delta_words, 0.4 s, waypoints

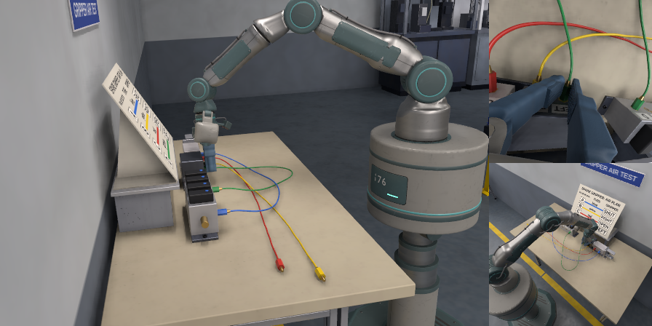R -129 501 1375, 6 98 -20, 18 -21 -96, 12. Base. Camera 554, -1 33 94, 100 4 0

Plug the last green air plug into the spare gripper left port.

R left 6 down 1 near 1 tipaway 0 close 12 B500500500
